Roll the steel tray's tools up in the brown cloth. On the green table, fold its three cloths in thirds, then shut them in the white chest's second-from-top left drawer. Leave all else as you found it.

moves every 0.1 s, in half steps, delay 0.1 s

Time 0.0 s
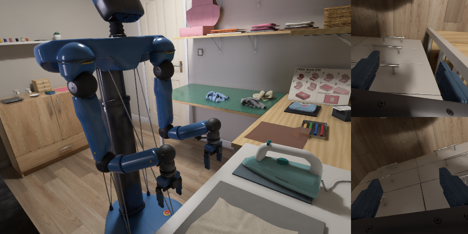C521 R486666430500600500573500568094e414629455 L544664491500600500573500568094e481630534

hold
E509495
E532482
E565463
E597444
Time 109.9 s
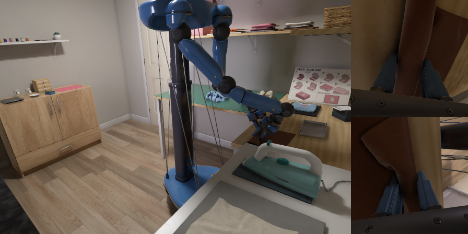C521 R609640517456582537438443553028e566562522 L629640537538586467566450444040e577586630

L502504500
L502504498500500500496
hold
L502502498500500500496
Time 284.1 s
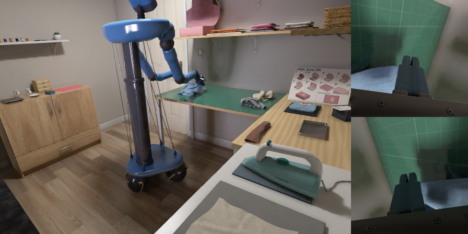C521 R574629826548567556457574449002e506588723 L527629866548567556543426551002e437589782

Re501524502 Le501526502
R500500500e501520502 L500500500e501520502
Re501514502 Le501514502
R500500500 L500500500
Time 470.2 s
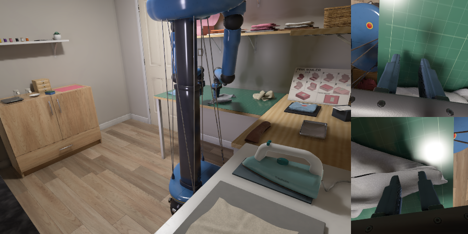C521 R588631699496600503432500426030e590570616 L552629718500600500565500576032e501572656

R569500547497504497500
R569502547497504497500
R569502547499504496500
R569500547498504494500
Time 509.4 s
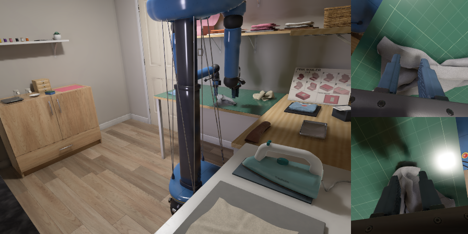C521 R621626674505600503421506439032e591573597 L585625698505600504524495597032e509573664

R498518504501520502500 L495520470500536503500
R498518504500522500500 L495522470501534502500
R497516505498522501500 L495520470501534502500
R497518505500522503500 L494520468500534503500
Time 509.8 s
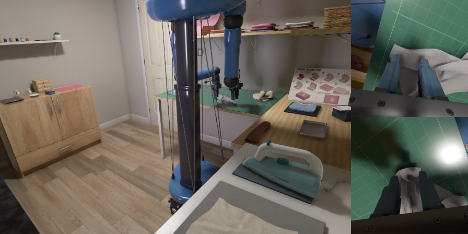C521 R621630675504600502412505453032e592572598 L584629691504600503549495587032e507573663

R497516505501520502500 L495520470500532503500
R500510503500512500500 L497512481500520503500
hold
hold
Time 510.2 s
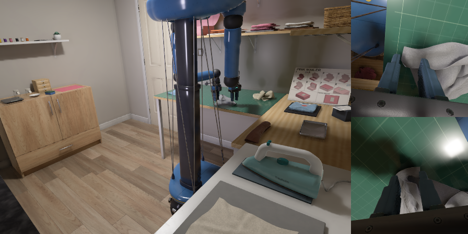C521 R621633676504600501407504464032e592572600 L583633686502600503565497576032e505573663

hold
R490528498500504500500 L497528503
R485554495500506500500 L494554502
R489546496500504500500 L493546501
R497526500 L498526501
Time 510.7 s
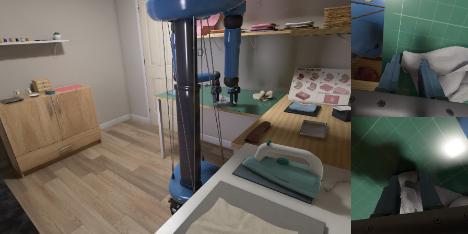C521 R619639675504600501406504466032e592572599 L583639687502600503565497576032e505573663

R500518500 L500518500
R497520497 L500516500
L500510500
R498510494
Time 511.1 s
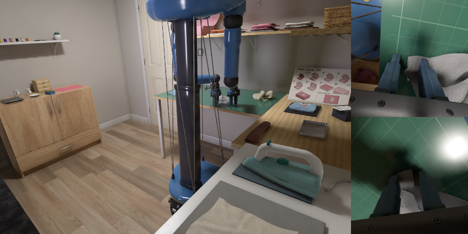C521 R619643676504600502406505467033e592572599 L582643687502600503565497576031e505572663

hold
hold
R499506496497500503494 L500504500500500500495
hold
hold
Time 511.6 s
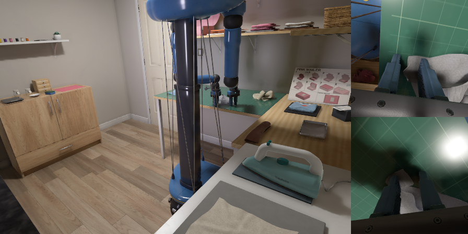C521 R619643676504600502406504467033e592572599 L582643687503600503565496576031e505573663

hold
hold
hold
R499506496498500501494 L499504498498500501495
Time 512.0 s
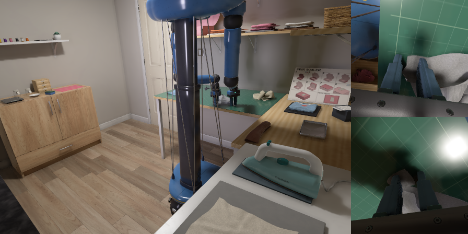C521 R619643676504600502406504467027e592572599 L583643687503600503565495576027e505573663

hold
R496506495
R496506495497500503494 L496504498498500501494
hold
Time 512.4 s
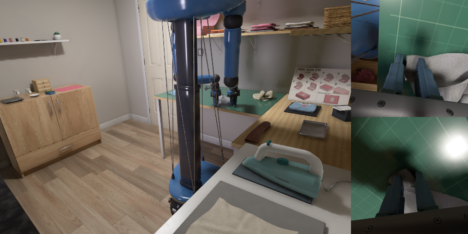C521 R619643676504600502406505467018e592572599 L583643687503600503565495576017e505573663

hold
hold
R498506494498498501491 L496504498500500503492
R498506494498498501491 L496504498500500503492
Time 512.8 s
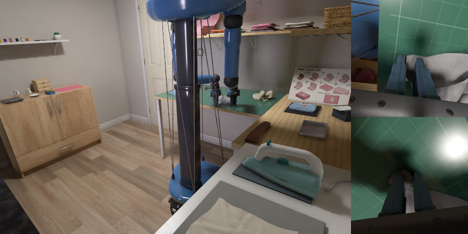C521 R619643676504600503406505467010e592572599 L583643687503600503565496576009e505573663

R496508495497500503495 L497506497498500501495
R496506495496500501495
R498506494496500501495
hold
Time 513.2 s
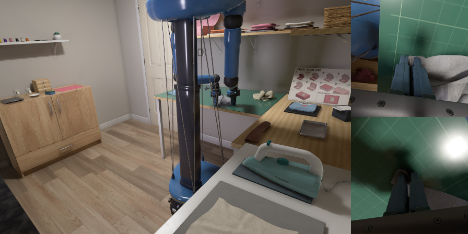C521 R619643676504600502406505467007e592572599 L583643687503600503565496576009e505573663

hold
L497506500
hold
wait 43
R496494493497494503500 L497490503
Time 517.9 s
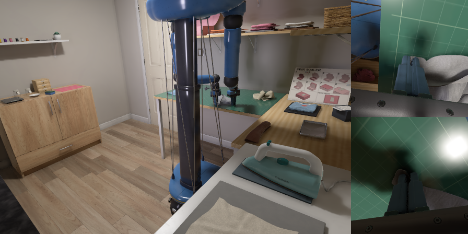C521 R619643676504600502406505467007e592572600 L583643687503600503565496576002e505573663

R495480491498490504500 L497476505500500503500
R495470494498488504500 L501466507498500501500
R496460498497486503500 L499460508497500503500
R496456498498482501500 L499456511
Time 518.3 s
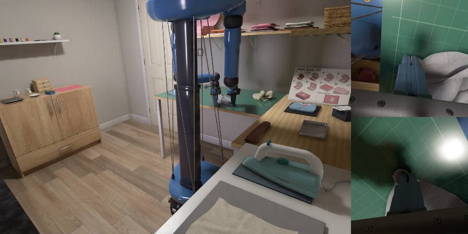C521 R618639675502600502408503461002e591573598 L582639688502600502565497576002e505573663

R495454497498476501500 L500454516
R493452495498472501500 L500452518
R492450496498472501500 L501450520
R492450496498472501500 L501450520498500501500
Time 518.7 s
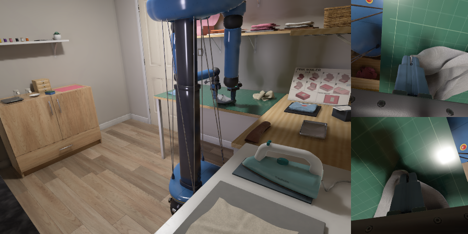C521 R617629674501600501416501446002e591573598 L582629691501600501565498576002e506573663

R492450496498470501500 L501450520
R492450496498472501500 L501450520
R493454495498474501500 L501454520
R495472497500484500500 L500472513
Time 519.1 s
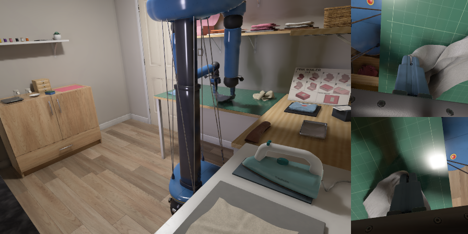C521 R615617673500600500430500429002e591572598 L582617695501600500565499576002e509573664

hold
hold
hold
L499500498498500501500
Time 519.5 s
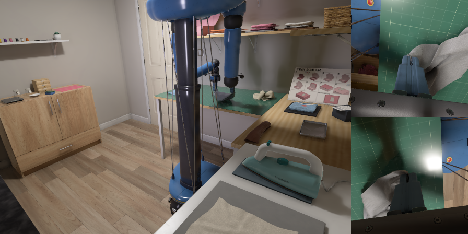C521 R614614673500600500435500424002e591572598 L583614697501600500565499576002e511573665

hold
R501500502 L500500500
hold
hold
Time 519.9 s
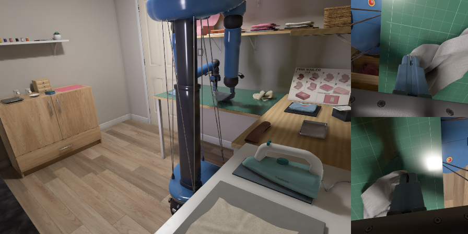C521 R615614673500600500435500424002e591572598 L582614697500600500565500576002e511573665

hold
R508470509509500492500 L509470511509500492500
R514438520517500486500 L518440524518500484500
R515428524520500483500 L519428528521500482500
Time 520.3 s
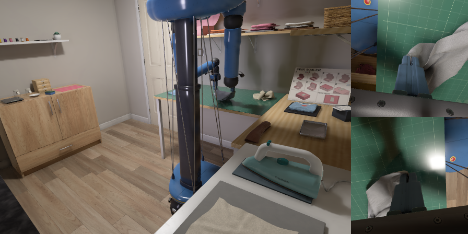C521 R616609675504600505435506424002e591572598 L584609699504600504565494576002e511573665

R516428525521500482500 L518428527521500482500
R516428525521500482500 L519428528521500482500
R516428525520500483500 L519428528521500485500
R518428524521500482500 L519428528521500485500
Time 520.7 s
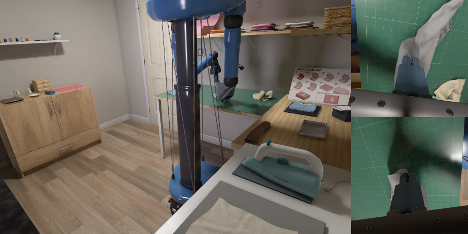C521 R620591681519596522438529427002e591572599 L588591706519596522562471573002e512572666

R518428524521500482500 L520428527521500482500
R516430525520500483500 L522428529521500482500
R518430527521500482500 L522428532521500482500
R522430532522500479500 L524430535521500482500
